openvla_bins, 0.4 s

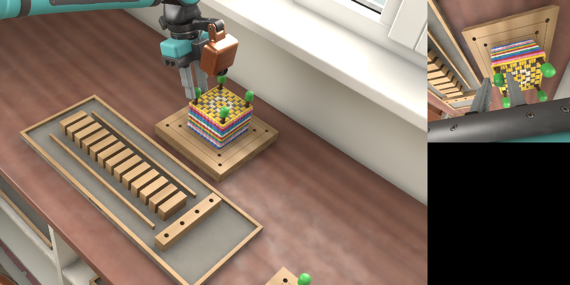R -36 -112 1050, 14 85 51, 68 -46 58, 27. Camera 1593, 11 -71 -70

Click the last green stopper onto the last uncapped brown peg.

129 110 112 128 128 128 62
